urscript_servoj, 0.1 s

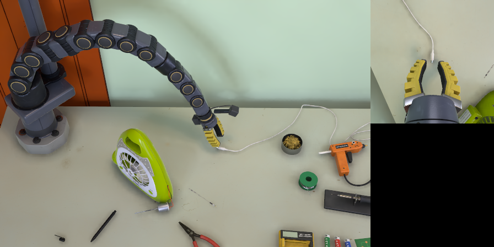R joints -43 22 1 19 -20 6 -148, 432 364 59, 35 19 -92, 47 -88 0, 25. Camera 1115 -374 1350, -47 42 -77, 69 73 -2
servoj([-0.7518, 0.3828, 0.0111, 0.3271, -0.3460, 0.1014, -2.5901])
rq_move(182)

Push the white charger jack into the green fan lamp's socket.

servoj([-0.8778, 0.4154, 0.1189, 0.2548, -0.2108, 0.2019, -2.8413])
rq_move(187)
